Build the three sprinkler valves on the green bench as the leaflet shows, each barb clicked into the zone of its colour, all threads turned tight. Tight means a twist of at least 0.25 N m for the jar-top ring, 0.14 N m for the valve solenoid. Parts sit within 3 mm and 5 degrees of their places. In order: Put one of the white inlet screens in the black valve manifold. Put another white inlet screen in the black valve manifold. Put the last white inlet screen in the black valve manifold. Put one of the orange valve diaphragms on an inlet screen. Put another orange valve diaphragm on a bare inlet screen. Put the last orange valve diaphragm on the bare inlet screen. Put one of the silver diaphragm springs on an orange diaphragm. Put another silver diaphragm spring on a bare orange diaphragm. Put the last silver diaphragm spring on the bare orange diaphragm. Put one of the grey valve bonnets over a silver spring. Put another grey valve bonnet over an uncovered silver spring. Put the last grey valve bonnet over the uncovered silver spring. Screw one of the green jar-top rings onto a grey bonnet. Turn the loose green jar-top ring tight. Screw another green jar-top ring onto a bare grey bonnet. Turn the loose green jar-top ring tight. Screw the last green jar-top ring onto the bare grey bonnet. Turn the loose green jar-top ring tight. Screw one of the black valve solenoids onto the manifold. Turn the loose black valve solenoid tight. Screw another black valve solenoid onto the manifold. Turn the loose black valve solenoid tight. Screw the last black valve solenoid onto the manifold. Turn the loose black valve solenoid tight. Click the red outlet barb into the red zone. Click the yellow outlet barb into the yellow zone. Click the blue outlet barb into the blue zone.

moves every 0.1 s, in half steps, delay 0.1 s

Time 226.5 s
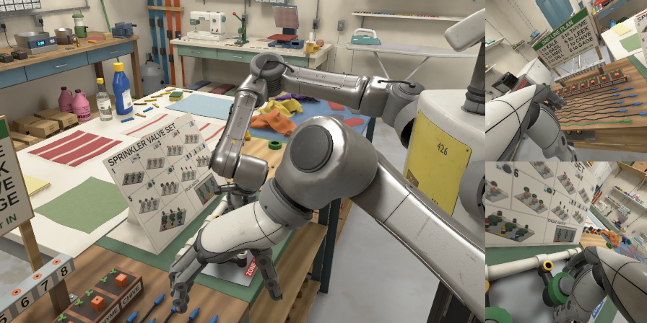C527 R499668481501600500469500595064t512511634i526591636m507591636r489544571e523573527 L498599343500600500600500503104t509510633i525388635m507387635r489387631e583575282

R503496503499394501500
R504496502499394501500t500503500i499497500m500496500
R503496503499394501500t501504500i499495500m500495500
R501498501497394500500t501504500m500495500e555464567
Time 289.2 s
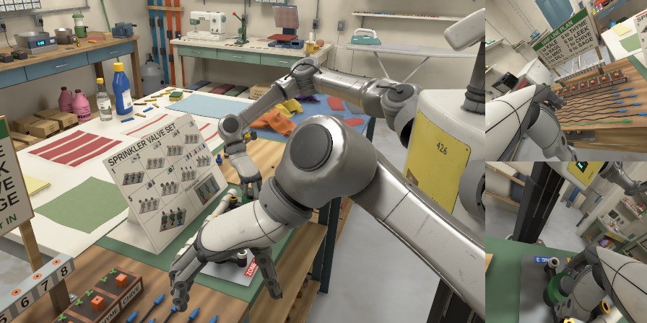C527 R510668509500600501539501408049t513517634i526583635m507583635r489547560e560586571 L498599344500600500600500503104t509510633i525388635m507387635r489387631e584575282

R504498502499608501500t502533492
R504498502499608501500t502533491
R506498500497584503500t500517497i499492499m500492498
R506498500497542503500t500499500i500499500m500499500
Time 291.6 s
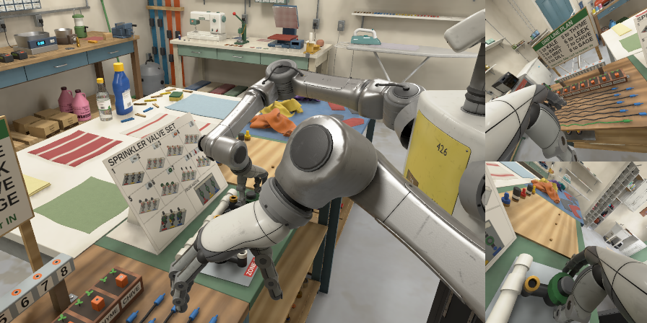C527 R510669509501600499560500580064t512511634i526590636m507591636r489544571e537584551 L498599344500600500600500503104t509510633i525388635m507387635r489387631e583575282

R501498501501398501500
R501498501501398501500
R501496501501400501500e518462516
R501498501500400503500
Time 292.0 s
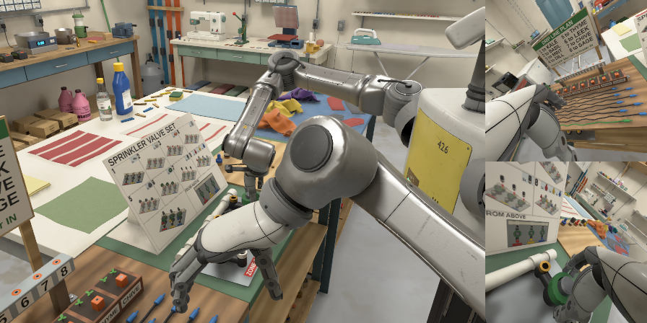C527 R510668509501600500487500599064t512511634i526590636m507591636r489544571e538577552 L498599344500600500600500503104t509510633i525388635m507387635r489387631e584574282

R503498500500400503500
R503498500499400501500
R501496501499400501500t501503500i500497500m500496500e566460553
R501496501499400501500t501505500i500495500m500495500
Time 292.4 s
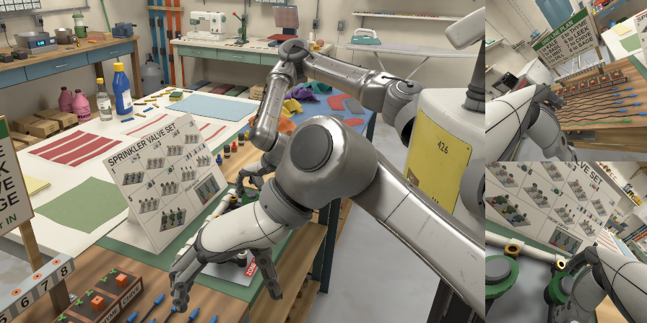C527 R510669509501600501422501562064t512511634i526590636m507591636r489544571e547569560 L498599344500600500600500503104t509510633i525388635m507387635r489387631e584574282

R503498500499400501500m500495500
R501498501497400503500t501504500i500495500m500495500
R503496503496422501500t501504500i500495500m500494500e556470527
R503494503496462501500t500499500i499500500m500500499 Le491508503
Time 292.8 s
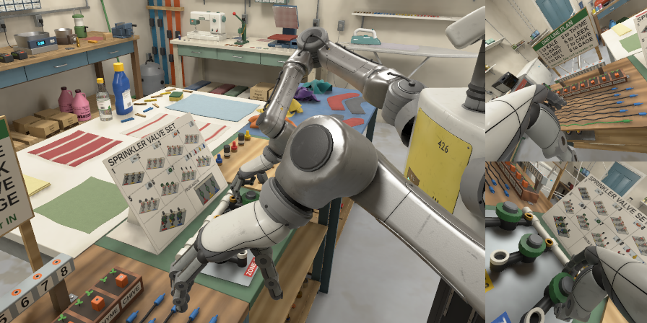C527 R510669509500600502400500493054t513516634i526586636m507585636r489544571e563562570 L498599344500600500600500503104t509510633i525388635m507387635r489387631e584574282

R501496499t500511499i499494499m500495498r500500499
Rt502523496i498488498m500489497r500500497
Rt503532493i499483497m500484496
Rt502531492r500500497
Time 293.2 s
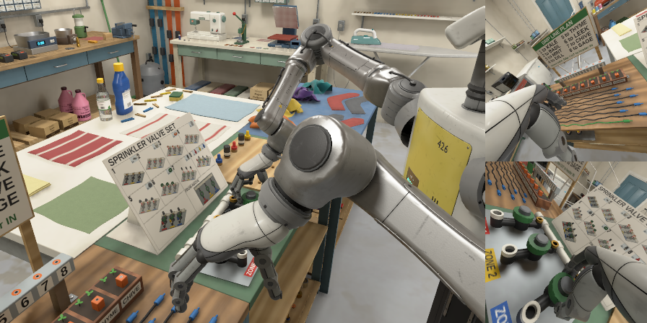C527 R510669509500600500401500483051t513517634i526584635m506584635r489544569e566560571 L498599344500600500600500503104t509510633i525388635m507387635r489387631e583575282

Rt502532492i499483497m500483496r500500497
R504496499t502532492i498483497r500500497
Rt502531492r500500497
Rt502531492r500501497
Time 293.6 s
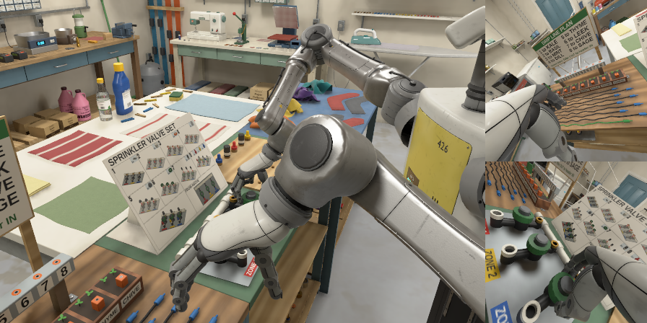C527 R510668509500600500401500483049t513518634i526584635m507584635r489544566e566560571 L498599344500600500600500503104t509510633i525388635m507387635r489387631e583575282

Rt502531492r500501497
Rt502531492r500501497
R504496499500508500500t502531492
R504496499500542500500t502531492r500501498
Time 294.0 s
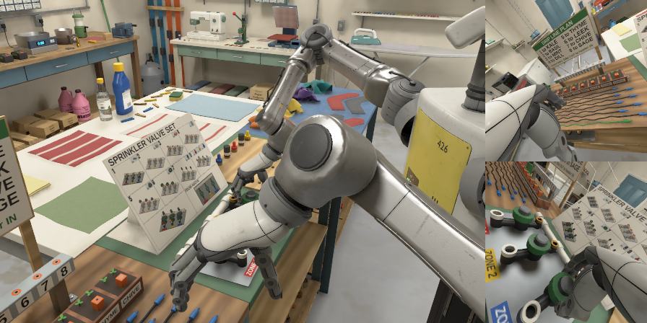C527 R510668509500600500401500484049t513518634i526584635m507584636r489545562e566560571 L498599344500600500600500503104t509510633i525388635m507387635r489387631e583575282

R503498497500580500500t502531492
R503498497500598500500t502531492r500501499e421530457
R503496497500600500500t502531492
R501498499503600500500t502531492
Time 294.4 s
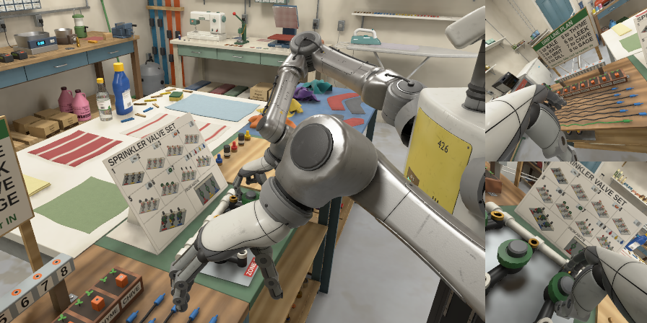C527 R510668509500600499409500542049t513518634i527584635m507584636r489546560e557565567 L498599344500600500600500503104t509510633i525388635m507387635r489387631e583575282

R501498499503602500500t502531492e423536438
R501498499501602499500t502532492
R503498500501600499500t502532492
R503498500501600499500t502532492
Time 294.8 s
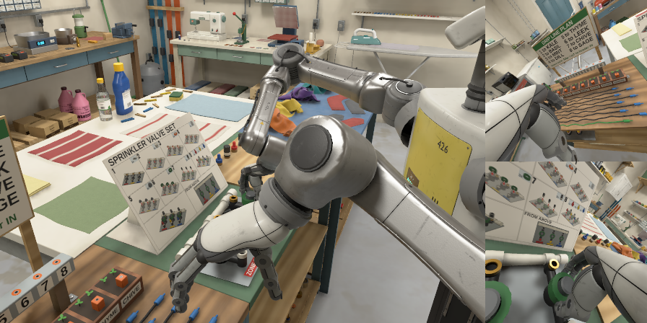C527 R510669509500600500464500593049t513518634i527584635m507584636r489546560e542572556 L498599344500600500600500503104t509510633i525388635m507387635r489387631e583575282

R503498500501600499500t502532492
R501496501500600500500t502532492e482528481
R501498501500600500500t502532492
R503498500500600500500t502532492
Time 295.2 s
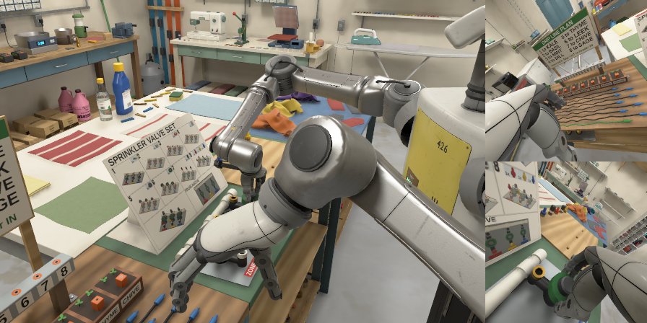C527 R510669509500600500539500592049t513518634i527584635m507584636r489546560e536580550 L498599344500600500600500503104t509510633i525388635m507387635r489387631e583575282

R504496502500598500500t502532492
R503498503500598500500t502532492
R503498503500600500500t502532492m499484495
R504496502499600501500t502532492
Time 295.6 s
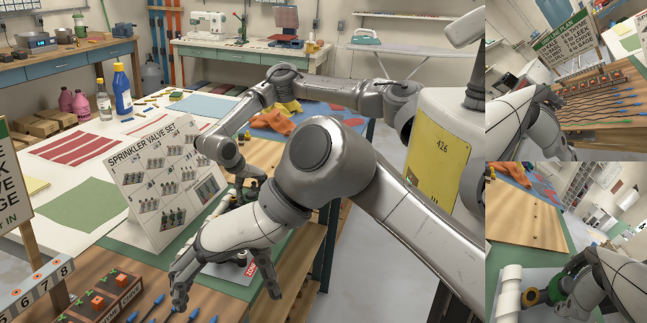C527 R510669509500600500592499539049t513518634i527583635m507583636r489546560e538587552 L498599344500600500600500503104t509510633i525388635m507387635r489387631e584574282

R504498502499598501500t502532492
R504498502499598501500t502532492e540508539
R504496502499598501500t502532492m500485496
R504498502499600501500t502533492
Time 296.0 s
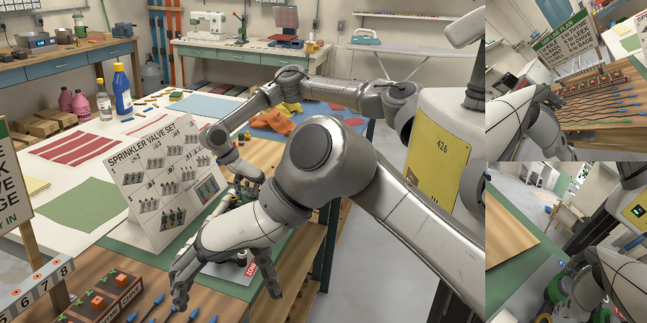C527 R510669509500600501594500465049t513517634i526583635m506583635r489546560e546590560 L498599344500600500600500503104t509510633i525388635m507387635r489387631e584575282

R504498502499596501500t502533492
R506496503499582501500t502533492
R506496503499566501500t502533492
R504496502499556501500t502533492
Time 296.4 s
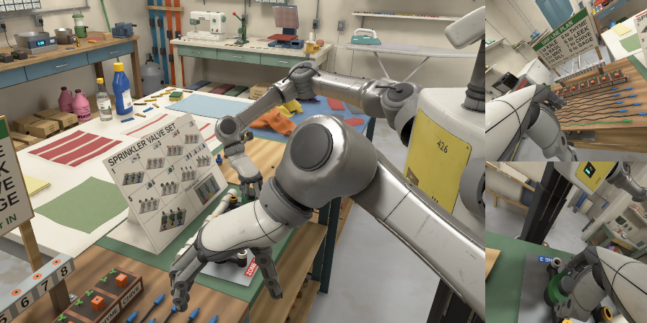C527 R510669509501600501551500414049t513518634i526583635m506583635r489546560e558589570 L498599344500600500600500503104t509510633i525388635m506387635r489387631e583575282

R506496500497548503500t502533492
R506496500497534503500t502532492
R506496500499520501500t502532492
R506496500501514501500t502532492
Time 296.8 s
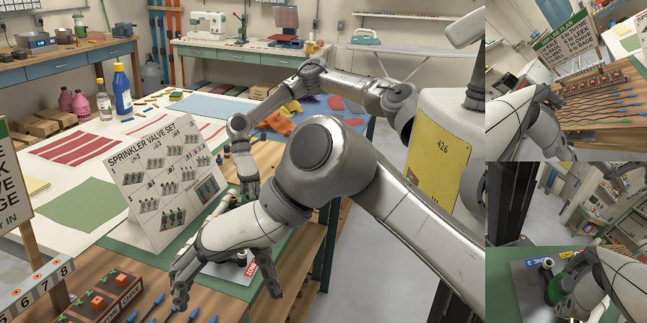C527 R510669509500600500522499402049t513518634i526583635m506583636r489546560e567587575 L498599344500600500600500503104t509510633i525388635m507387635r489387631e583575282

R506496500501512501500t502532492
R506496500499512501500t502532492
R506496500499512501500t502532492
R506496500501514501500t502532492
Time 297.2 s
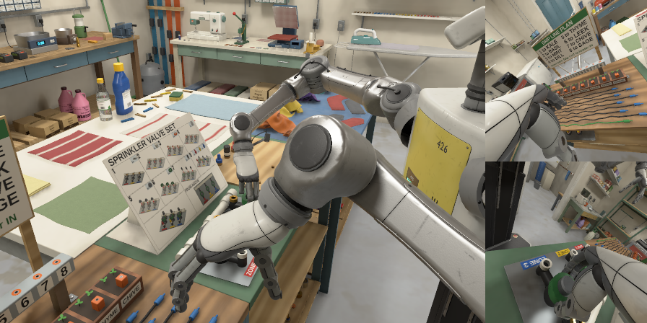C527 R510669509501600499511499401049t513518634i526583635m506583636r489546560e569586576 L498599344500600500600500503104t509510633i525388635m507387635r489387631e583575282

R506496500501516501500t502532492
R506496500500518503500t502532492
R506496500499518501500t502532492
R506496500500510500500t502532492
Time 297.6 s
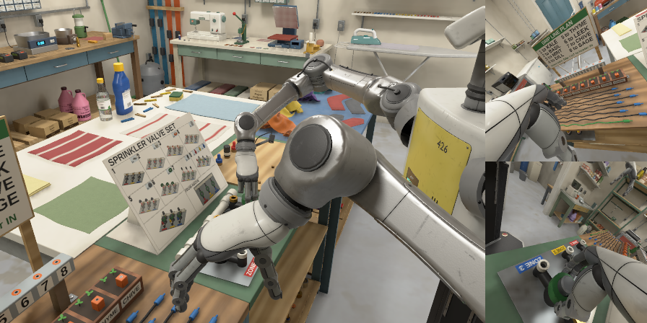C527 R510669509500600500498500400049t513518634i526583635m506583636r489546560e572585577 L498599344500600500600500503104t509510633i525388635m506387635r489387631e583575282

Rt502532492
Rt502532492
Rt502532492
R506496500500502503500t502532492
R506496500500512503500t502532492
